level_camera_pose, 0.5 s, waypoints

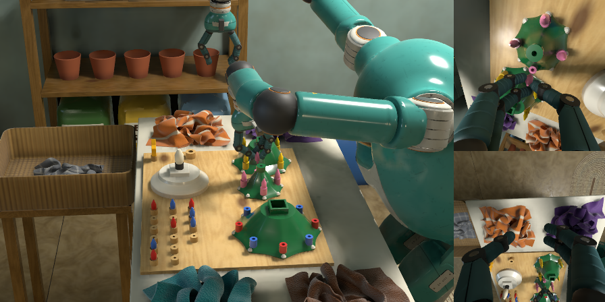R -13 750 1993, 0 100 0, 99 0 10, 47, tips 0 -32 145, 12 32 147, -12 31 147. L 82 864 1625, 18 97 17, -93 22 -28, 0, tips 0 10 145, 12 -12 147, -12 -2 144. Base. Camera 1714, 0 47 88, 100 -1 0
R497687748500600500599500510047t500500500i500500500m500500500 L520716656518597517407522472000t500500500i500500500m500500500 B500500500

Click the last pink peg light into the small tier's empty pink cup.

L521720656514598517406518472000t500494498i500510496m500500501
